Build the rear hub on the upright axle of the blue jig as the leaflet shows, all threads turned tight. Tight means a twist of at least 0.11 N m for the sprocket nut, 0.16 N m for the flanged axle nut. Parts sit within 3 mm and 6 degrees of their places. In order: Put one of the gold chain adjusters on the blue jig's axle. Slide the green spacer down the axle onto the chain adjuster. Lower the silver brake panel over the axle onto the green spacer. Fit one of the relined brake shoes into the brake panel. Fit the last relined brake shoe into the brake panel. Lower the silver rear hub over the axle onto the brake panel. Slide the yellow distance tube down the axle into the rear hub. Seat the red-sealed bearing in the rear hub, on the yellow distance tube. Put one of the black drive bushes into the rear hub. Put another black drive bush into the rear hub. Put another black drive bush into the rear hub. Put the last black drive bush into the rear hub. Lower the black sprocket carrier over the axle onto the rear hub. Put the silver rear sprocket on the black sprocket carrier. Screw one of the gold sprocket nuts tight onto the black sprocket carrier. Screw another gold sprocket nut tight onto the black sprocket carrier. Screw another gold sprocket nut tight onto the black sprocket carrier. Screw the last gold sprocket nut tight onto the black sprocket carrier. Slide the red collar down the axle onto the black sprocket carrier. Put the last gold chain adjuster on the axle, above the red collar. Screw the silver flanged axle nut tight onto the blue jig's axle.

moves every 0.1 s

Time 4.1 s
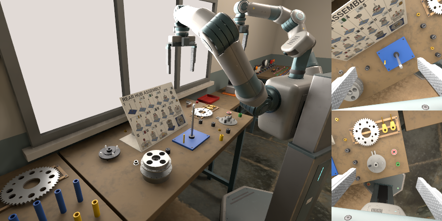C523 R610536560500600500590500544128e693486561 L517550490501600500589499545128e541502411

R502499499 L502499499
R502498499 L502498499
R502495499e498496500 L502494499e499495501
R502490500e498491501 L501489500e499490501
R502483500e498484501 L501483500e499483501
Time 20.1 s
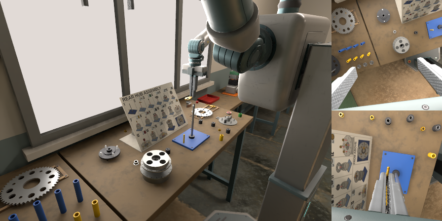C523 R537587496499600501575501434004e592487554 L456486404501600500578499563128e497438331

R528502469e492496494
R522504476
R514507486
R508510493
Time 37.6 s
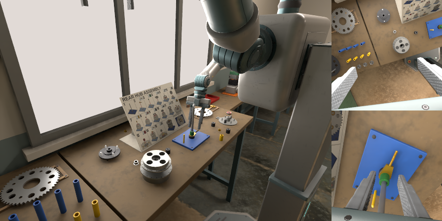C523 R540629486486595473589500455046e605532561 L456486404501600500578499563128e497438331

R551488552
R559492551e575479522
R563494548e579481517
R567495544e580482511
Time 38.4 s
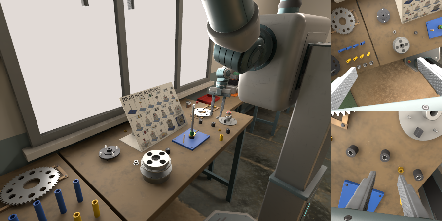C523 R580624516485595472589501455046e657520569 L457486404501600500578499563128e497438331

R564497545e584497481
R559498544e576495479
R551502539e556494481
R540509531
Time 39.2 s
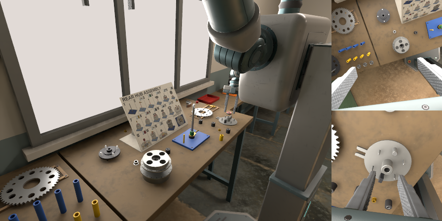C523 R607629536485595472589500455046e689520560 L457485404501600500578499563128e497438331

R501503500
hold
R501500499
hold
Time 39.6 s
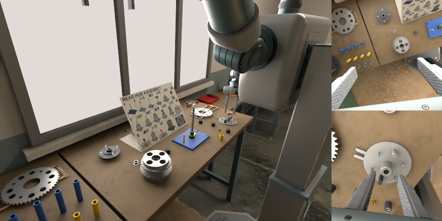C523 R607630536486595472589500455046e688520560 L457485404501600500578499563128e497438331

hold
hold
R500499499
R499499499
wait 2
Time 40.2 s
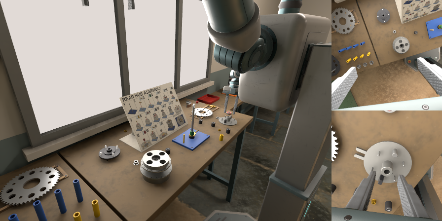C523 R607630536486595472589500455046e688520560 L457485404501600500578499563128e497438331

hold
R500511499
R500522498e495516501
R500529498e493521501
R500528499e492519501
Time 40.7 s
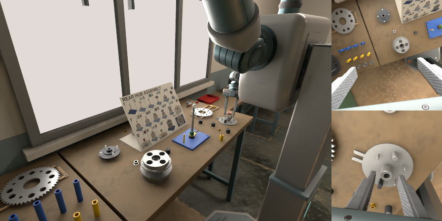C523 R606635536486595472589500455046e686524560 L457485404501600500578499563128e497438331

R501519500
hold
hold
R500500499
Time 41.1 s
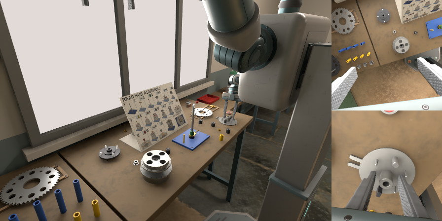C523 R607640536486595472589500455046e685526561 L457485404501600500578499563128e497438331

hold
R500499499500500500460
R500499500500500500460
R501499499500500500460
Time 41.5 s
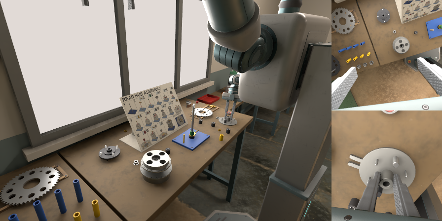C523 R607640536486595472589500455027e685527561 L457485404501600500578499563128e497438331

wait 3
R498487498500497500500
R494475494500491500500
R482460485500480500500
R470451473500469500500
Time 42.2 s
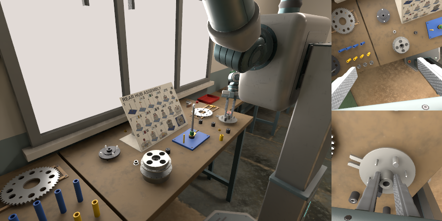C523 R605634535488595471593500463027e684524561 L457485404501600500578499563128e497438331

R459446465500460500500e439478522
R453444460500456500500e422476522
R452445459500454500500e411474518
R452444459500453500500e406473512
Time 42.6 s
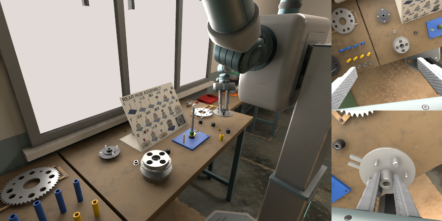C523 R590617523503595470600500509027e662517569 L457485404501600500578499563128e497438331

R452445459500450500500e402470505 Le499499501
R453444460499449500500e401469497
R452445460499450500500e401466489
R452446462499454500500e408466482
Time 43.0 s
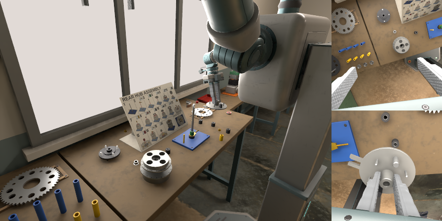C523 R574599511519595476579500561027e629507569 L457485404501600500578499563128e497438331

R455450465500461501500e420469478
R461457469500469501500e433474476
R472467477500479501500
R482478485499487500500
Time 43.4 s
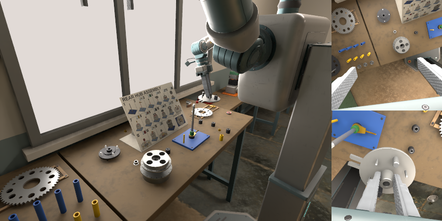C523 R560584500527595485549500587027e605497562 L456486403501600500578499563128e497438331

R492488492
hold
R500497499500499500500
hold
